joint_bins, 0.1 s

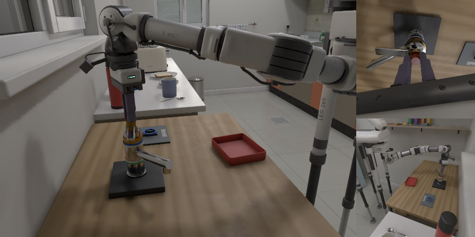R joints -15 104 84 60 80 103 132, 845 -180 188, -1 1 -100, 0 -100 -1, 18. Torso joints 614. Base. Camera 1010 450 413, -40 -85 -35, -89 44 -5

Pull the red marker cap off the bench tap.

128 128 128 128 128 128 128 1 128 128 128 128
